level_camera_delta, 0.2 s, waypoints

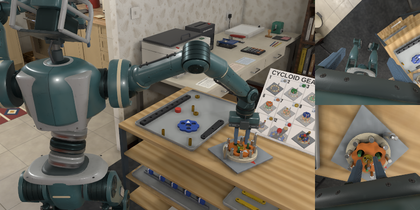R 326 712 1019, 0 100 -1, 99 0 -17, 29. L -375 409 1346, 0 100 0, 100 0 -2, 110. Base. Camera 780, -1 47 88, 100 1 0

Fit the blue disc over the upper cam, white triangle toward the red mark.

R500472500500500500500 L500500500 B500500500
